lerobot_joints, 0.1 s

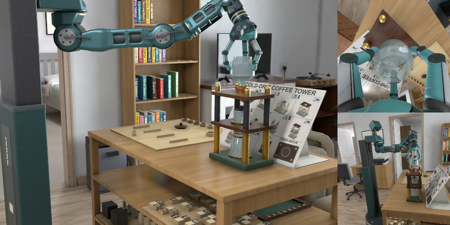R joints 38 84 41 -27 -94 -145, 543 -427 1172, 0 0 -100, -13 99 0, 79, tips 0 -47 152, 42 24 152, -42 24 152. Torso joints 643. Base. Camera -512 -1496 1273, 56 81 -18, 82 -57 -1
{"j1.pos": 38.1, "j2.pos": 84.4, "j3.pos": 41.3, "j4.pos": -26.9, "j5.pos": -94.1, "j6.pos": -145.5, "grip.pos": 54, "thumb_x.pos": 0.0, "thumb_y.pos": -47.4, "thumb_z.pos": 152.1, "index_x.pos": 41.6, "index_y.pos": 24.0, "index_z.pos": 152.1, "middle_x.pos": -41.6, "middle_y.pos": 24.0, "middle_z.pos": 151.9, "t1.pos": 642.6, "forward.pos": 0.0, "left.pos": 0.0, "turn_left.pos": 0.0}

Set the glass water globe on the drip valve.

{"j1.pos": 38.1, "j2.pos": 83.5, "j3.pos": 42.2, "j4.pos": -26.9, "j5.pos": -94.0, "j6.pos": -145.4, "grip.pos": 44, "thumb_x.pos": 0.0, "thumb_y.pos": -25.9, "thumb_z.pos": 147.3, "index_x.pos": 12.6, "index_y.pos": 7.6, "index_z.pos": 143.4, "middle_x.pos": -13.5, "middle_y.pos": 7.5, "middle_z.pos": 143.3, "t1.pos": 642.7, "forward.pos": 0.0, "left.pos": 0.0, "turn_left.pos": 0.0}
